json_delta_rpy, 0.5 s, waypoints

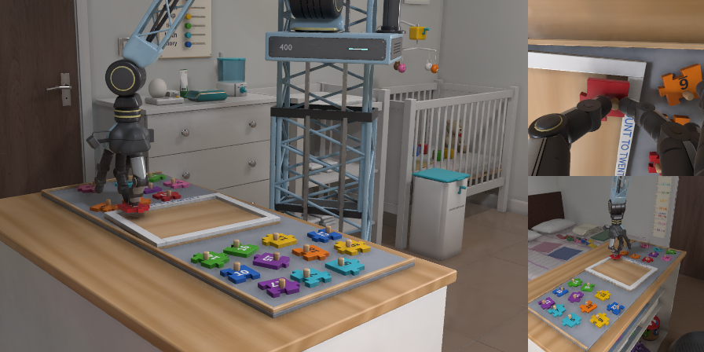R 648 -300 69, 0 -1 -100, -55 -84 1, 7, tips 0 -17 176, 30 103 172, 0 13 178, -30 103 172. Base. Camera 1973 451 480, -93 -29 -24, -30 95 1

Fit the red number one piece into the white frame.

{"arm": {"position": {"x": 1.3, "y": 2.0, "z": -17.2}, "rotation": {"roll": 0.0, "pitch": 0.0, "yaw": -0.9}, "grip": 0.00, "thumb": {"thumb_x": 0.0, "thumb_y": 4.1, "thumb_z": -1.2}, "index": {"index_x": 0.0, "index_y": 3.4, "index_z": -2.0}, "middle": {"middle_x": 0.0, "middle_y": -6.0, "middle_z": -1.8}, "ring": {"ring_x": 0.0, "ring_y": 3.6, "ring_z": -2.1}}, "base": {"forward": 0.1, "left": 0.0, "turn_left": 0.0}}
